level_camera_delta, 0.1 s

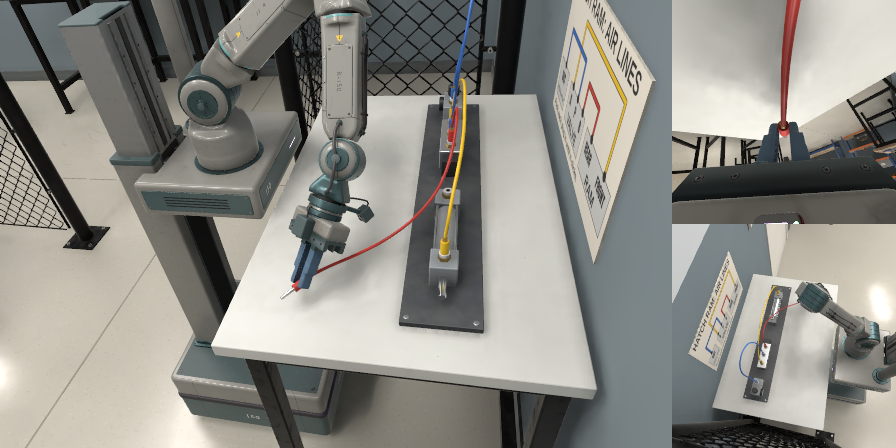R -133 637 608, -42 77 -48, 60 -16 -78, 14. Base. Camera 1542, -7 64 76, 99 11 0

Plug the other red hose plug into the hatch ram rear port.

R506472508496504481487 B500500500
